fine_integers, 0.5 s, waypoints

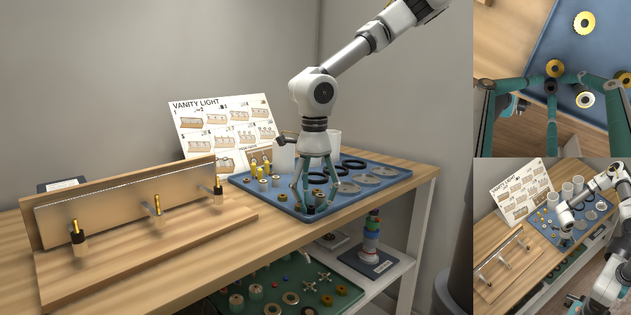R 362 -259 21, 0 0 -100, -24 -97 0, 29, tips 0 -21 199, 18 10 199, -19 11 200. Base. Camera 36 349 369, 66 -69 -30, -73 -68 -3
36162,-25858,2086,31137,-3836,-6,2945,0,-2105,19913,1821,1018,19943,-1863,1065,19957,0,0,0

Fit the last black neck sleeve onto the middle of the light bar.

36174,-25800,1978,31145,-3807,19,2000,0,-1705,19913,1421,818,19943,-1363,765,19957,0,10,0
